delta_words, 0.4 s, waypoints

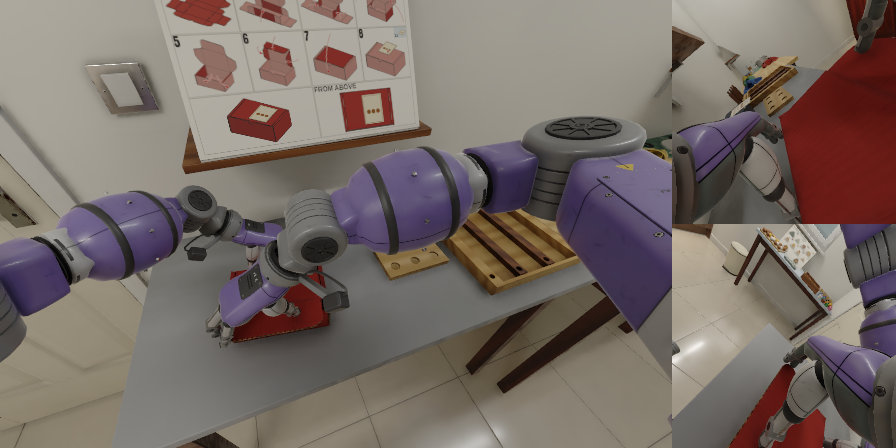R -124 404 205, -4 98 17, -93 3 -36, 96, tips 15 -12 123, 24 106 124, 6 107 126, -10 40 66. L -138 475 386, 11 99 4, -96 12 -26, 96, tips 15 12 123, 24 -106 124, 6 -107 126, -10 -40 66. Base. Head -15 42. Camera 530, 0 67 74, 100 0 0

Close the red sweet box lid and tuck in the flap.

R right 1 down 37 near 9 tipaway 0 close 1t500500500i500500500m500499499r500500500 L right 0 tipaway 0t500500500i500501500r500500500 B500500500
